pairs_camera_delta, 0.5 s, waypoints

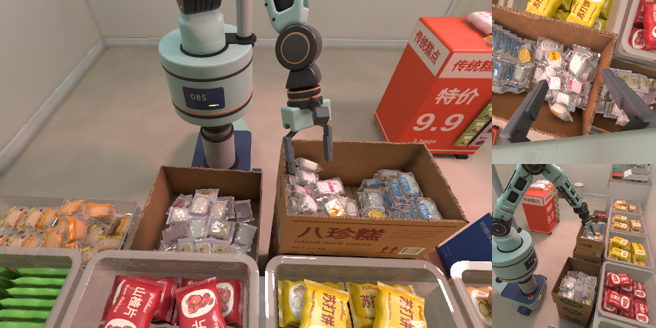R 140 -5 561, 18 91 38, -92 29 -25, 80. Camera 1338, -1 -64 -77

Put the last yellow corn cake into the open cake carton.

position x=-165 y=+18 z=+34 rotation rx=-1.7 ry=+5.7 rz=+6.7 grip=-1
